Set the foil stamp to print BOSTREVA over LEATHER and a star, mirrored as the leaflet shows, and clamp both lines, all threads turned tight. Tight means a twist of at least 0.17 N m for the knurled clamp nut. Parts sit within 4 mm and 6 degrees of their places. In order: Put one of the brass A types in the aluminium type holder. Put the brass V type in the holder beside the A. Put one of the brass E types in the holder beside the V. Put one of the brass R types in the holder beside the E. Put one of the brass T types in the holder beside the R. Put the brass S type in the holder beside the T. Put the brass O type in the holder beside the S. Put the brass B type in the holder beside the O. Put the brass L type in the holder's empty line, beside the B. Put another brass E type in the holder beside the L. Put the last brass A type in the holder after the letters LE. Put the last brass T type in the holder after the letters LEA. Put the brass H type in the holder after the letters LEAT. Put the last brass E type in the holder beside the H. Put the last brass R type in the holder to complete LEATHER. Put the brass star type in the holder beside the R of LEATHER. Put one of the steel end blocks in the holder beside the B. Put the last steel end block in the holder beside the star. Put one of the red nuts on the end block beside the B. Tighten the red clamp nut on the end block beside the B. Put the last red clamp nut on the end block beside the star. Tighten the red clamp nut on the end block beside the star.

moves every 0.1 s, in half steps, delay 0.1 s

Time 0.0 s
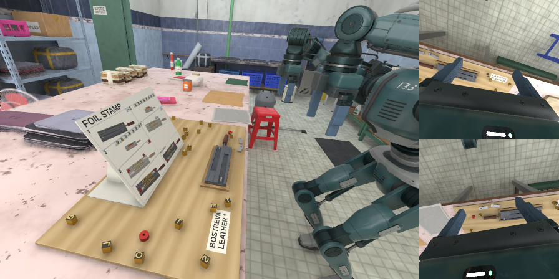C529 R579552440500600500491500400110e621506502 L575545360501600500491500400110e627503309

hold
B503500501
B511499503
B521497506
B532496509
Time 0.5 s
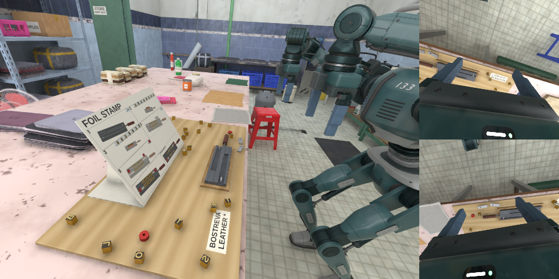C529 R575552440500600500492500400110e616506502 L571545360501600500492500400110e624503309

B541495512
B550495515
B556494516
B561494518
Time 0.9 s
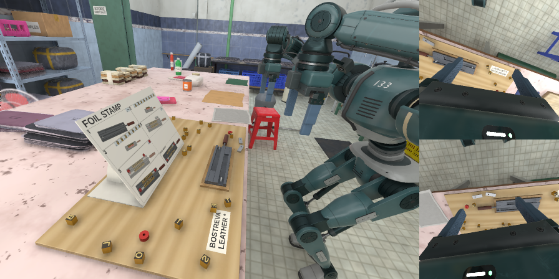C529 R553552439500600500496500400110e592506503 L553545359501600500496500400110e608503310

B564494519
B566493519
B566493519
B564493519
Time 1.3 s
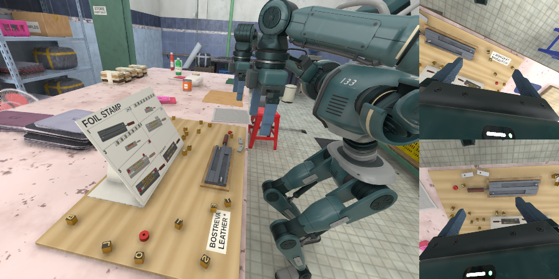C529 R520552436500600500503500400110e558506502 L524545356501600500502500400110e586503311

B560494518
B555494516
B549495514
B541496512
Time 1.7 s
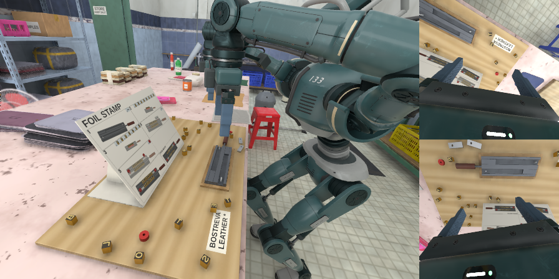C529 R498552433500600500507500400110e530506500 L506545353501600500507500400110e567503310

B531497509
B521497506
B510498503
hold
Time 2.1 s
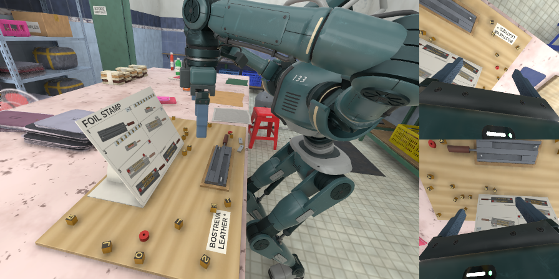C529 R488552431500600500509500400110e518506499 L497545351501600500509500400110e559503310

hold
hold
hold
hold
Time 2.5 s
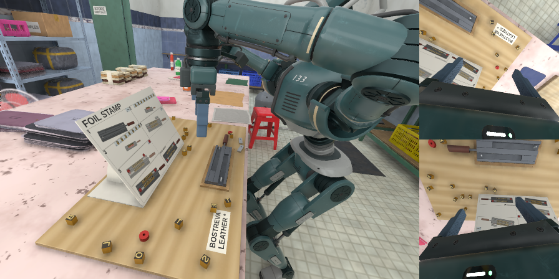C529 R489552431500600500509500400110e518506499 L498545351501600500509500400110e559503310

hold
R502500517500510500460
R503500539500524500460
R504498574500544500460
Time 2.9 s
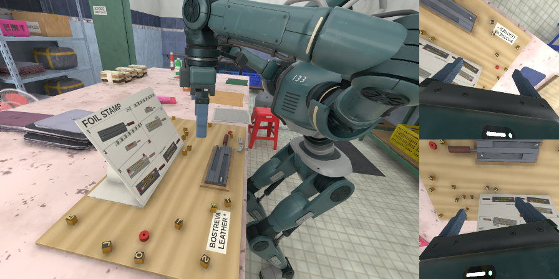C529 R489552435500600500500500400099e519506503 L498545351501600500509500400110e559503310

R508498603500560500460
R510498625500572500460e551500605
R512500633500578500460e560506605
R511498635500580500460e566512599
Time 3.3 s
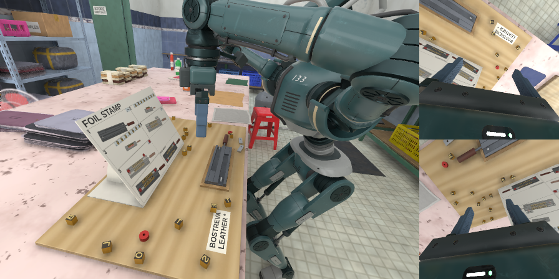C529 R491552460500600500451500413063e529507524 L498545351501600500509500400110e559503310

R511498635500580500500e569518590
R510498628501576498500e567522577
R510500616501568498500e560524561
R507500585501550498500
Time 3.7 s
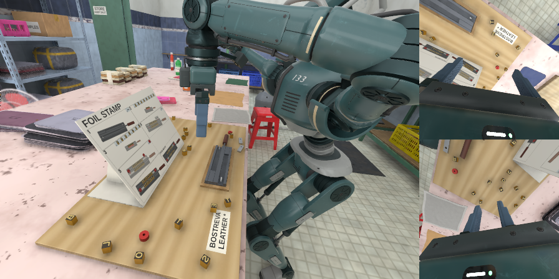C529 R493551488500600499412500453032e544512541 L498545351501600500509500400110e559503310

R504498553502532501500
R501498523502516501500
R499500506
hold
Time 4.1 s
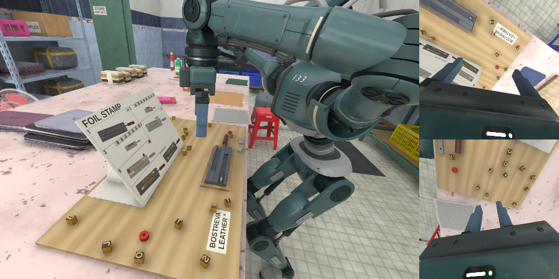C529 R494551495500600500405500468032e547514545 L498545351501600500509500400110e559503310

hold
R493510505
R481524512
R463546525
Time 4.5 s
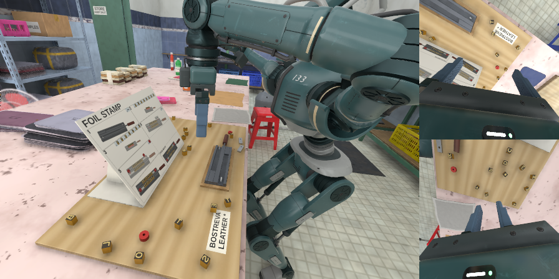C529 R492554496500600500406500467032e547514545 L498545351501600500509500400110e559503310

R446564534
R436578540500502500500
R431586544500506500500
R428590546500514500500e470520483
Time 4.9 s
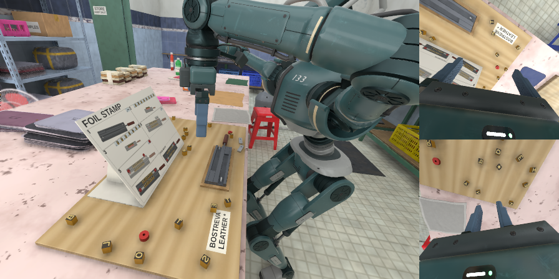C529 R479570504500600500405500469032e542520543 L498545351501600500509500400110e559503310

R427590548500522500500
R428588546500526500500
R428590546501528503500
R432584542501528503500
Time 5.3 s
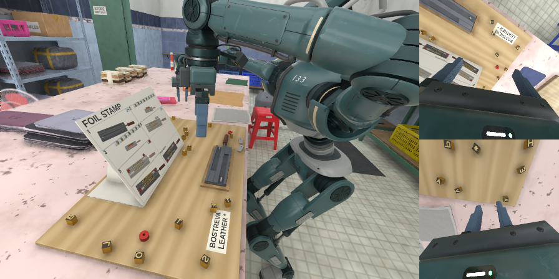C529 R463590515501600500401501487032e534526537 L498545351501600500509500400110e559503310

R441572535499526502500
R458550525499520502500
R475530516502512501500
R487514506
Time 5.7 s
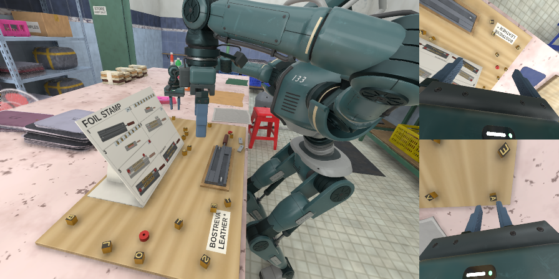C529 R454601521501600500400501502032e527532531 L498545351501600500509500400110e559503310

hold
R498500499
hold
R500502500
R496516502499502502500
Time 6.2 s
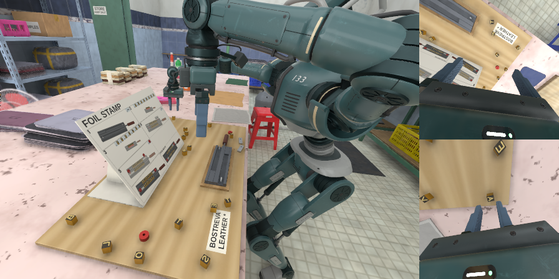C529 R453602521500600501400500502032e526533530 L498545351501600500509500400110e559503310

R494534506
R495542504
R496544502
R497536501
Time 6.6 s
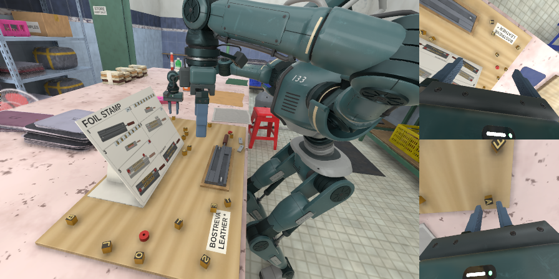C529 R452610522500600500400500503032e525537529 L498545351501600500509500400110e559503310

R497524501
R500514500
R500508500499502502500
hold
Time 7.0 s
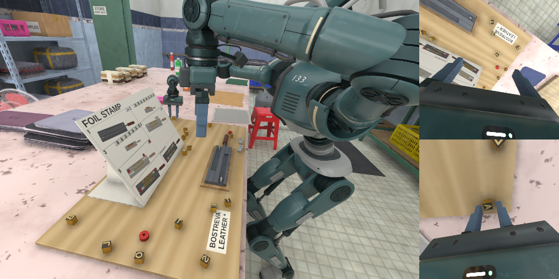C529 R452614522499600500400499504032e524539528 L498545351501600500509500400110e559503310

R500500500500500500500
R500500500
R500500500500500500478
hold
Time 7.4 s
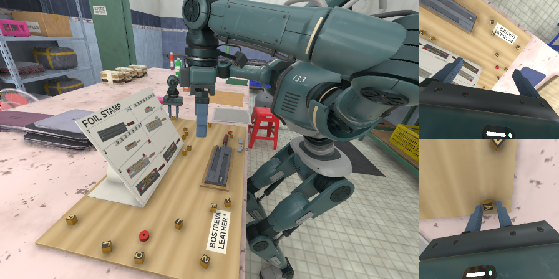C529 R452614522499600500400499504032e524539528 L498545351501600500509500400110e559503310

hold
hold
hold
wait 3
R500484500
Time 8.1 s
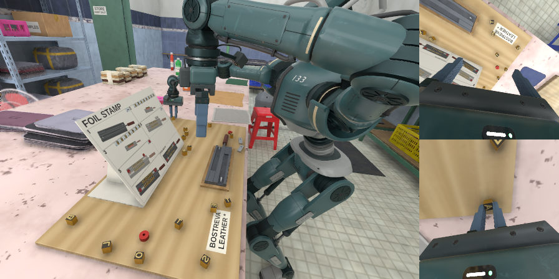C529 R452614522499600500400499504017e525539528 L498545351501600500509500400110e559503310

R502466497
R511444476
R523434451e515454518
R536448419
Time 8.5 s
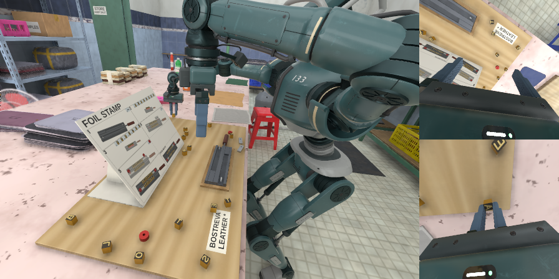C529 R454606519499600500400499504017e527533531 L498545351501600500509500400110e559503310

R549472392
R555488382
R556494380
R556498380
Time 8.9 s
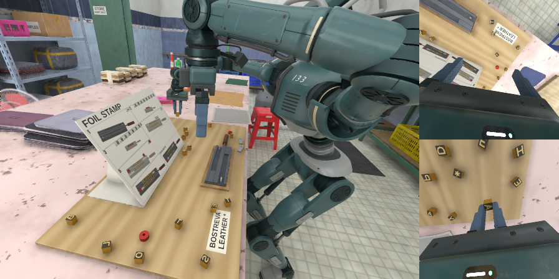C529 R465600496499600500400499504017e528528532 L498545351501600500509500400110e559503310

R556500380500502500500e478484469
R556502378500504500500e473482459
R557502378499506497500e469486450
R556502380498506499500
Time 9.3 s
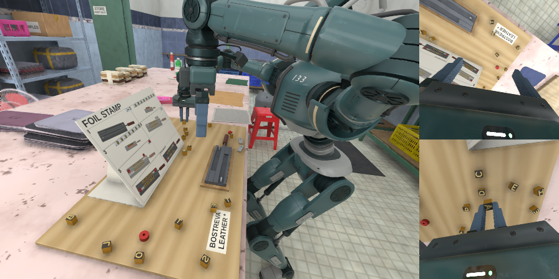C529 R477600470499600500400499506017e523524523 L498545351501600500509500400110e559503310

R556502380498506499500
R556502380500506500500
R556502380500506500500
R557500378498506499500e470494407
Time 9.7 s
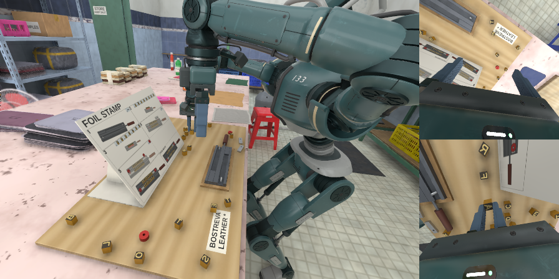C529 R489600443500600501401499511017e515523507 L498545351501600500509500400110e559503310

R556500380498506499500e476492401
R556500380498506499500e482496398
R555502382498506499500
R553502390500506500500
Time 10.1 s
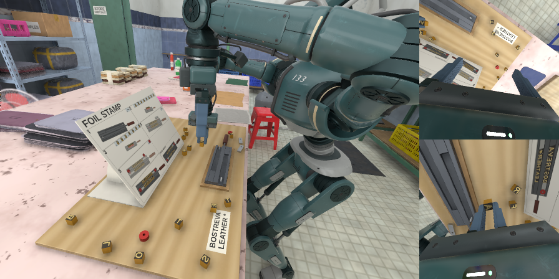C529 R502601417500600500401500515017e511523485 L498545351501600500509500400110e559503310

R549502401500504500500
R534500427
R521500455498502499500
R509500480
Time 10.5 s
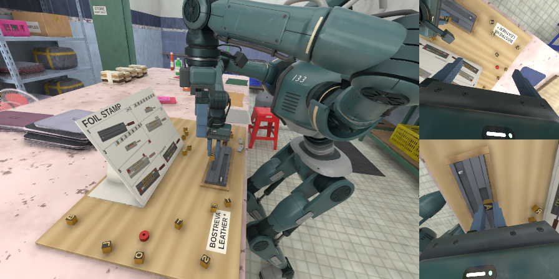C529 R511601398500600501402500518017e512524469 L498545351501600500509500400110e559503310

hold
hold
hold
R498508499499500502500
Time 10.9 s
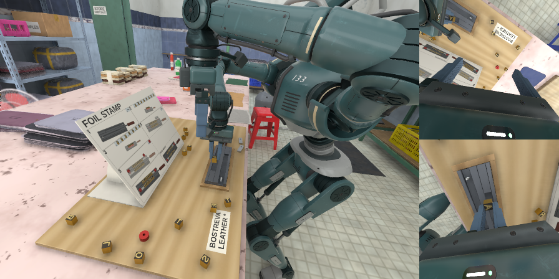C529 R512601397501600500402501518017e512524469 L498545351501600500509500400110e559503310

R497516498498500503500
R499526497
R501530498
R500528500
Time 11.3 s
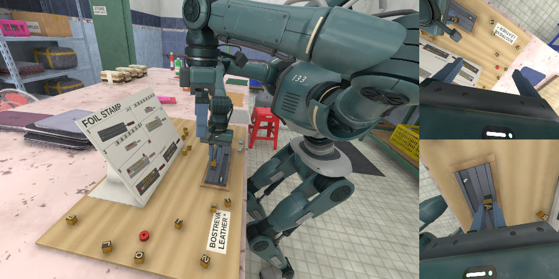C529 R511607396499600499402499518017e512527468 L498545351501600500509500400110e559503310

R499522502
R500516500
R498514499
R498510496
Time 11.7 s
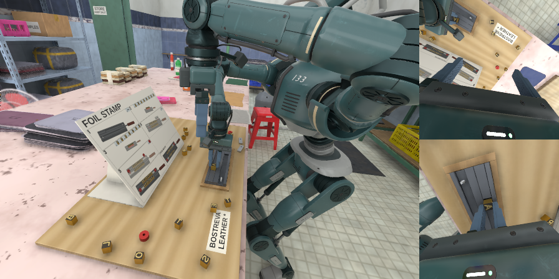C529 R511611396499600499402499518017e512529467 L498545351501600500509500400110e559503310

R498508495
hold
hold
hold
R500502500500500500510
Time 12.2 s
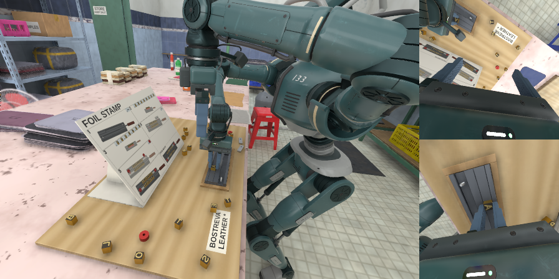C529 R511611396499600499402499518017e512530467 L498545351501600500509500400110e559503310

R500502500500500500508
R500502500
hold
R500492500
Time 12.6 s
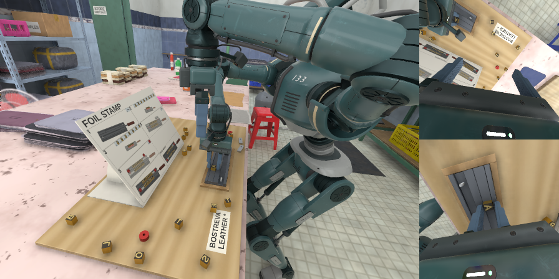C529 R511611396499600499402499518025e512530467 L498545351501600500509500400110e559503310

R500480500
R498464515500498500500
R493452540
R486454573500494500507
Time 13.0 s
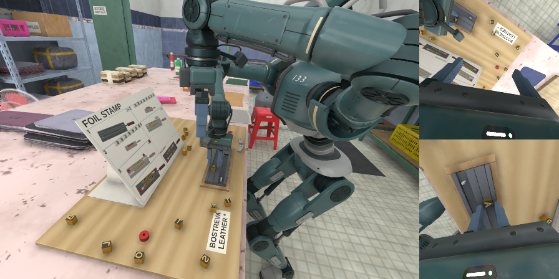C529 R511606398499600499402499517025e511525471 L498545351501600500509500400110e559503310

R483472603500488500500e500468601
R481488618502484501500
R481496623502480501500
R481500623501478498500
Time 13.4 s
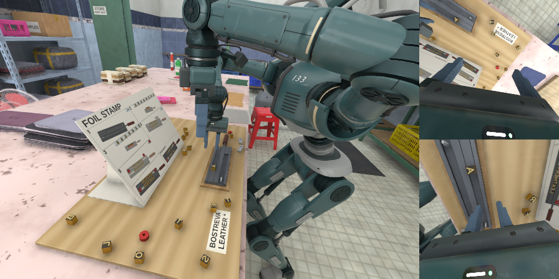C529 R507600424498600499400499506032e513521495 L498545351501600500509500400110e559503310

R480504624501478498500
R480506624503478499500
R481506623503476499500e547504600
R481506623503478499500e554504595
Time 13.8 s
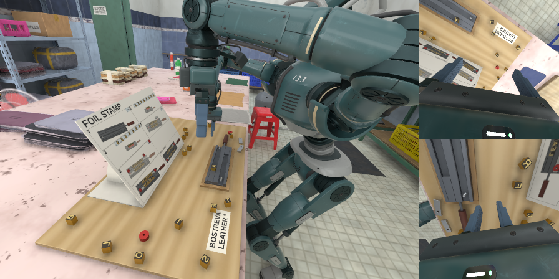C529 R503601451500600499401499488032e521522520 L498545351501600500509500400110e559503310

R481504623502484501500e562508590
R481506623502488501500e567510584
R481504623503492499500
R481504623
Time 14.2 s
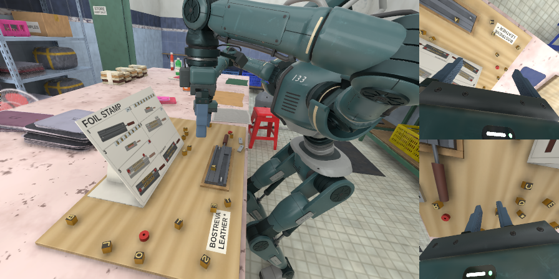C529 R498602478499600500402499479032e536524539 L498545351501600500509500400110e559504310

R480504624
R481504618
R483504607
R487504584
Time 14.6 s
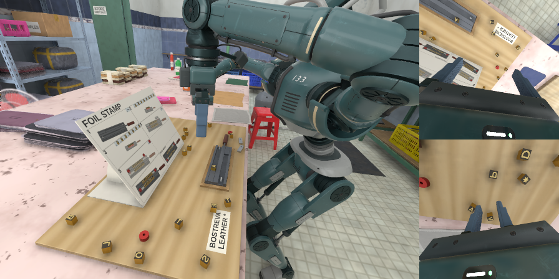C529 R495603500500600500402500478032e550529550 L498545351501600500509500400110e559503310

R492502555e524504514
R495500529e510498506
R498500512500500500500e505498503
R499502502
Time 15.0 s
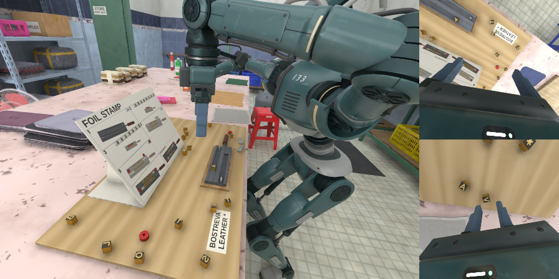C529 R493603511500600500402500478032e554530552 L498545351501600500509500400110e559503310

hold
hold
hold
R504516500
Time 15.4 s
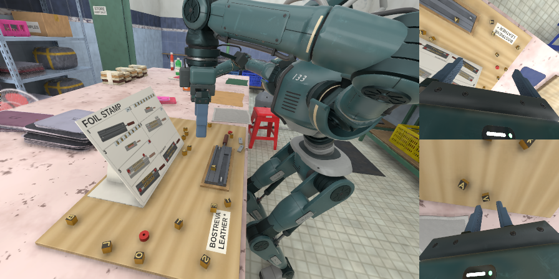C529 R493603511500600500402500478032e554530552 L498545351501600500509500400110e559503310

R509532500500498500500
R509540500
R504538500
R503532499
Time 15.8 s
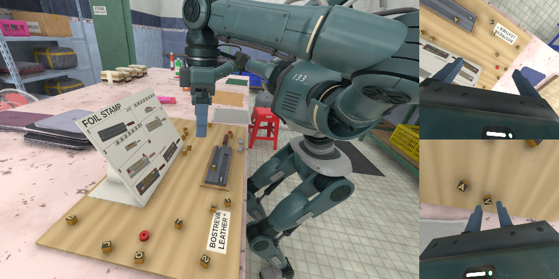C529 R495610511500600500403500477032e553532552 L498545351501600500509500400110e559503310

R500522500
R500512500
R500506500
hold
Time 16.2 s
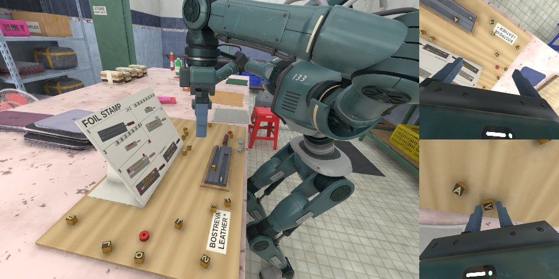C529 R495614511500600500403500477032e552533552 L498545351501600500509500400110e559503310

hold
R500500500501500498477
hold
R500500500500500500500
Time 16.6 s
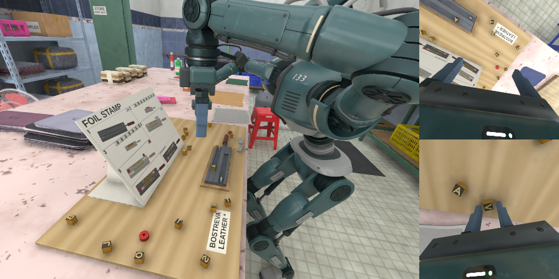C529 R495614511500600500403500477027e552533551 L498545351501600500509500400110e559503310

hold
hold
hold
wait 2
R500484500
